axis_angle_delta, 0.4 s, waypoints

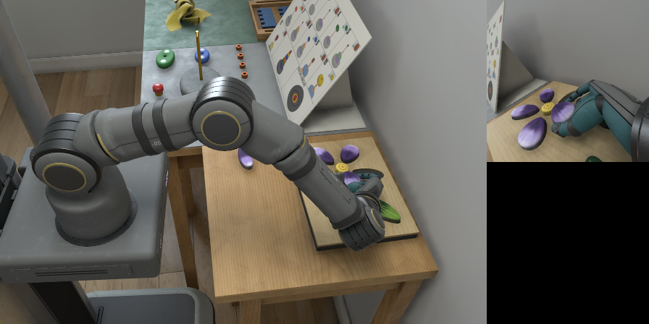R 570 103 44, -31 76 -57, 93 37 0, 28, tips 12 11 104, 13 66 105, 6 38 53. Base. Camera 314 -514 778, 3 68 -73, 100 -4 0

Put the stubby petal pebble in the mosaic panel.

position: 0.0 0.0 -1.0; rotation: -0.02 0.96 0.29 0.3; gripper: 1.3; thumb: 0.0 0.3 0.0; index: 0.0 -0.3 0.0; middle: 0.0 0.0 0.0
base: 0.0 0.0 0.0
